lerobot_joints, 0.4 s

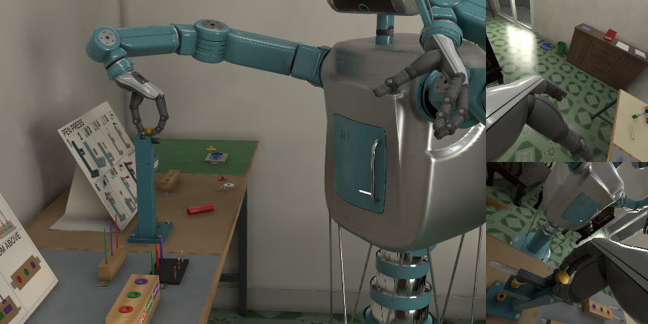R joints -64 143 67 49 140 -110 -120, 522 -316 283, 0 0 -100, -71 71 0, 26, tips 15 26 124, 24 67 125, 6 66 125. L joints 49 100 9 144 -93 116 -12, 347 427 441, 78 -1 -62, 25 -91 33, 96, tips 15 12 123, 21 -106 124, 4 -106 125. Torso joints 263. Base. Camera 1010 1256 628, -41 -88 -25, -91 42 0
{"right_j1.pos": -64.0, "right_j2.pos": 143.4, "right_j3.pos": 66.5, "right_j4.pos": 49.3, "right_j5.pos": 140.3, "right_j6.pos": -109.6, "right_j7.pos": -120.2, "right_grip.pos": 27, "right_thumb_x.pos": 14.9, "right_thumb_y.pos": 25.8, "right_thumb_z.pos": 123.8, "right_index_x.pos": 24.0, "right_index_y.pos": 66.7, "right_index_z.pos": 125.1, "right_middle_x.pos": 6.2, "right_middle_y.pos": 66.2, "right_middle_z.pos": 125.1, "left_j1.pos": 49.2, "left_j2.pos": 100.1, "left_j3.pos": 8.6, "left_j4.pos": 143.6, "left_j5.pos": -93.5, "left_j6.pos": 116.0, "left_j7.pos": -11.6, "left_grip.pos": 100, "left_thumb_x.pos": 15.1, "left_thumb_y.pos": 11.9, "left_thumb_z.pos": 123.1, "left_index_x.pos": 21.2, "left_index_y.pos": -105.6, "left_index_z.pos": 124.2, "left_middle_x.pos": 4.1, "left_middle_y.pos": -106.2, "left_middle_z.pos": 125.3, "t1.pos": 263.4, "forward.pos": 0.0, "left.pos": 0.0, "turn_left.pos": 0.0}

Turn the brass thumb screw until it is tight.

{"right_j1.pos": -64.0, "right_j2.pos": 143.4, "right_j3.pos": 66.5, "right_j4.pos": 49.2, "right_j5.pos": 140.3, "right_j6.pos": -109.6, "right_j7.pos": -120.2, "right_grip.pos": 19, "right_thumb_x.pos": 15.5, "right_thumb_y.pos": 30.7, "right_thumb_z.pos": 123.0, "right_index_x.pos": 23.1, "right_index_y.pos": 61.7, "right_index_z.pos": 124.9, "right_middle_x.pos": 6.3, "right_middle_y.pos": 59.9, "right_middle_z.pos": 124.3, "left_j1.pos": 49.1, "left_j2.pos": 100.2, "left_j3.pos": 8.7, "left_j4.pos": 143.6, "left_j5.pos": -93.5, "left_j6.pos": 115.9, "left_j7.pos": -11.6, "left_grip.pos": 100, "left_thumb_x.pos": 15.1, "left_thumb_y.pos": 11.9, "left_thumb_z.pos": 123.1, "left_index_x.pos": 21.2, "left_index_y.pos": -105.6, "left_index_z.pos": 124.3, "left_middle_x.pos": 4.1, "left_middle_y.pos": -106.1, "left_middle_z.pos": 125.3, "t1.pos": 263.4, "forward.pos": 0.1, "left.pos": -0.1, "turn_left.pos": 0.0}
